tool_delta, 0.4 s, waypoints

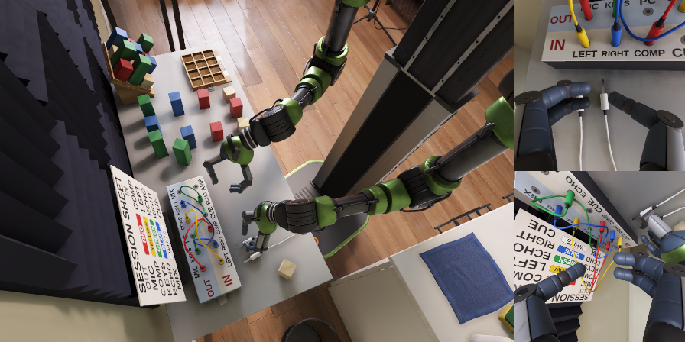R -39 777 331, -33 70 -63, 94 18 -28, 36, tips 0 -27 130, 12 26 130, -12 26 131. L 30 907 215, -49 79 -37, -36 21 91, 22, tips 0 20 130, 12 -19 130, -12 -19 130. Base. Camera 1747, 6 89 44, 100 -7 0

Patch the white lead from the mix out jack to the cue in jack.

R503507499501499498501t500500500i500500500m500500500 L481510508506513521499t500500500i500500500m500500500 B500500500
